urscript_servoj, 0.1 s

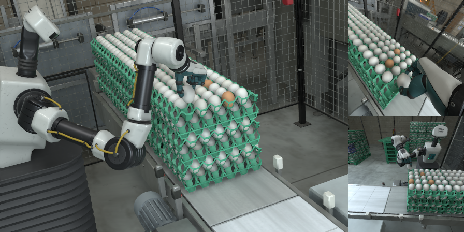R joints 78 49 104 86 -111 17, 551 -335 981, -3 32 -95, 91 40 11, 24, tips 14 20 124, 15 74 125, 6 44 67, -10 42 59, -21 41 54. Torso joints 105. Camera 38 -1681 1516, 30 87 -39, 92 -37 -13
servoj([1.3673, 0.8595, 1.8084, 1.4964, -1.9304, 0.2941])
rq_move(190)
set_thumb([0.014, 0.020, 0.124])
set_index([0.015, 0.074, 0.125])
set_middle([0.006, 0.044, 0.067])
set_ring([-0.010, 0.042, 0.059])
set_little([-0.021, 0.041, 0.054])
set_torso([0.105])

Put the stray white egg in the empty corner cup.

servoj([1.3339, 0.8530, 1.8506, 1.5138, -1.9275, 0.3223])
rq_move(229)
set_thumb([0.014, 0.026, 0.124])
set_index([0.016, 0.069, 0.125])
set_ring([-0.010, 0.041, 0.059])
set_little([-0.021, 0.040, 0.054])
